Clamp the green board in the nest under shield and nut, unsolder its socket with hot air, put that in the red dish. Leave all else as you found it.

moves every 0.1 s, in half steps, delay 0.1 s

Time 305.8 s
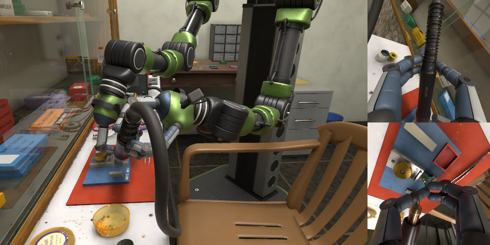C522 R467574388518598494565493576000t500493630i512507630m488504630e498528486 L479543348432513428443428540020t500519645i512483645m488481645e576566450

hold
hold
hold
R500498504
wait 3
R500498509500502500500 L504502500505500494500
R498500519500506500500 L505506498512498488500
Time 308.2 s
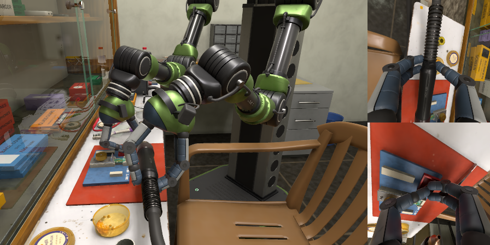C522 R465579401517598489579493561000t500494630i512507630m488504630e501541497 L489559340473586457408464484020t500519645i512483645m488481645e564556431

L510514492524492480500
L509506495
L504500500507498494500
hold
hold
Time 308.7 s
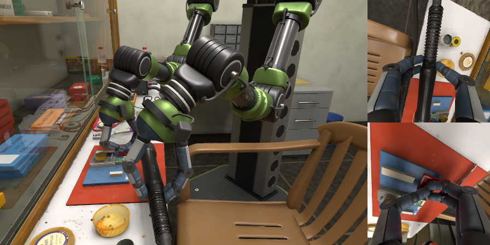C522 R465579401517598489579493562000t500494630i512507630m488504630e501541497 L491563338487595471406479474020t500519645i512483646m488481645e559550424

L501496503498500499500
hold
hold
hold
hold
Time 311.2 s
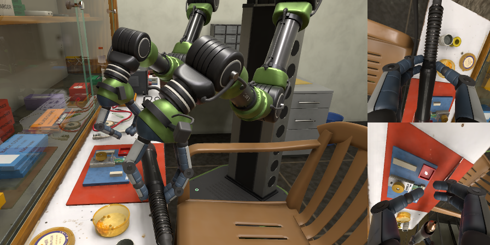C522 R465568401517598489579494562016t500483629i512516631m488516631e500539495 L491563338487595471406480474020t500519645i512483645m488481645e559550424

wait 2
R506490529501506507500t500494500i500506500m500506500
R515480559504514515500t500486500i500514500m500514500
R525466604509524528500t500482505i500519505m500518505
R532456638513534539500
R533452663515538544500
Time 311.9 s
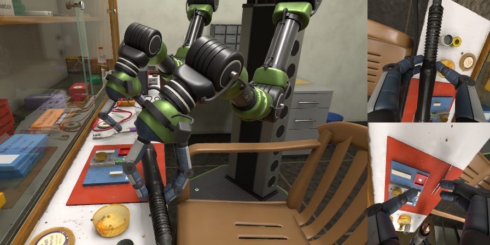C522 R467565411506599491584500555045t500468632i512531634m488530634e504544499 L491563338487595471406480474020t500519645i512483645m488481645e559550424

R531454673516542547500m500503501
R525460676516540547500
R520466678517540545500
R515472678516538542500
R510478680514536542500
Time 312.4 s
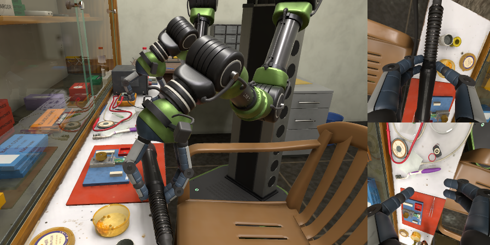C522 R472556446473596503592525531054t500464634i512536636m488535636e516558516 L491563338487595471406480474020t500519645i512483645m488481645e559550424

R505482681514536542500
R501484681514536542500
R501486681517536541500
R498488682517536541500
R498490682517536541500
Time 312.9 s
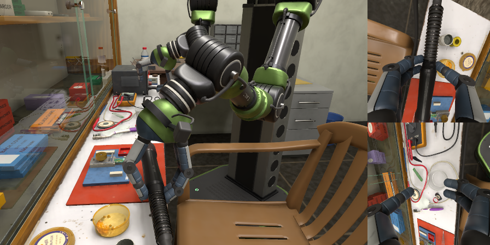C522 R472553483450584521586549511054t500464634i512536636m488535636e523567539 L491563338487595471406480474020t500519645i512483645m488481645e559550424

R497490681514536542500
R497490681514536542500
R497490681514536542500
R497492679516538542500
R498494677516538542500
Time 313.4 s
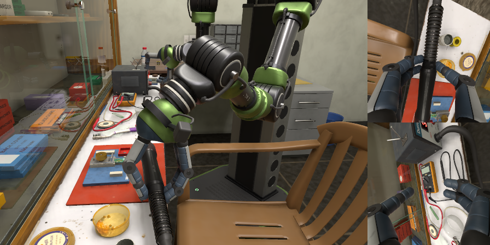C522 R471550520436564542570572497054t500464634i512536636m488535636e526568569 L491563338487595471406480474020t500519645i512483645m488481645e559550424

R498498673514536542500
R499504671514536542500
R501510666514536542500
R504516660515536540500
R506524655515534540500
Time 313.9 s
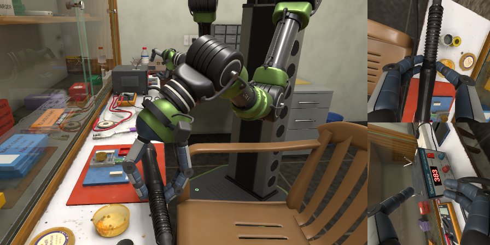C522 R470550556434540564544589489054t500464634i512536636m488535636e534559599 L491563339487595471406480474020t500519645i512483645m488481645e559550424

R506528646513534539500
R507526624511528534500
R507520596508522526500
R505512557
hold
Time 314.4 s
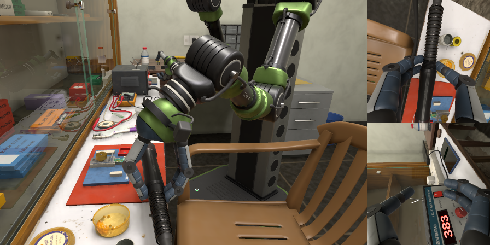C522 R471555583442519579519598491055t500464634i512536636m488535636e559550604 L491563338487595471406479474020t500519645i512483645m488481645e559550424

R500502509501502503500
hold
hold
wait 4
R502502501
hold
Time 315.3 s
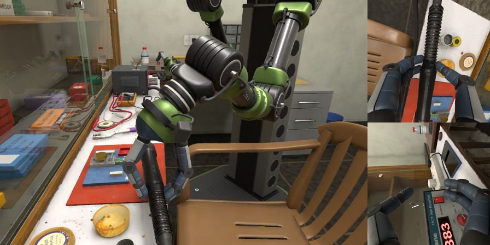C522 R471555584443517580517598491055t500464634i512536636m488535636e564550601 L491563338487595471406480474020t500519645i512483645m488481645e559550424

hold
hold
R484502501
R466504502498502499500
R455504502
R456504500
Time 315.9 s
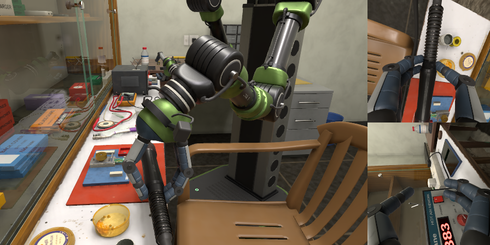C522 R469556584443517580517598491055t500464634i512536636m488535636e565551598 L491563339487595471406480474020t500519645i512483645m488481645e559550424

R467502500500500500500
R475502502
R482500501
R487500500 L501496503
R489500499
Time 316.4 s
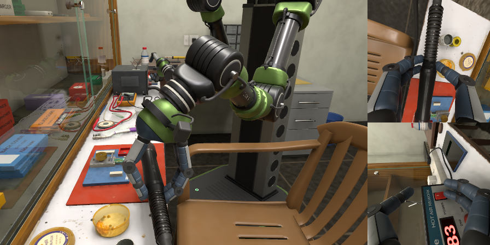C522 R462556584444518581517598490055t500464634i512536636m488536636e565554589 L491563338487595471406480474020t500519645i512483645m488481645e559550424

hold
hold
hold
R523498504m500498500
R548498506m500497500
